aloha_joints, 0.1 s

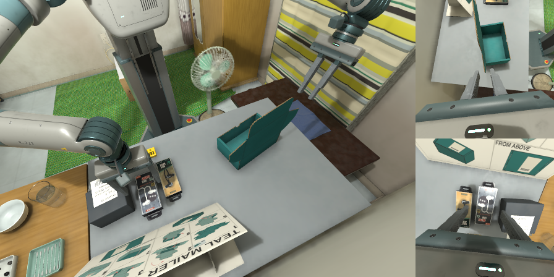R joints 70 50 -91 103 74 -78 67, 572 -301 96, 0 0 -100, -22 -98 0, 97. L joints 76 49 -77 76 104 -79 -65, 691 305 234, 0 -44 -90, -100 -1 0, 32. Torso joints 784. Base. Camera 916 -241 661, -51 31 -80, 58 81 -6
[1.330, 0.848, -1.344, 1.332, 1.814, -1.372, -1.142, 0.25, 1.229, 0.878, -1.583, 1.795, 1.290, -1.354, 1.172, 0.76, 0.784, 0.000, 0.000, 0.000]

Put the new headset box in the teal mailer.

[1.329, 0.849, -1.345, 1.333, 1.811, -1.370, -1.139, 0.25, 1.229, 0.875, -1.582, 1.789, 1.291, -1.353, 1.168, 0.76, 0.784, 0.000, 0.000, 0.000]
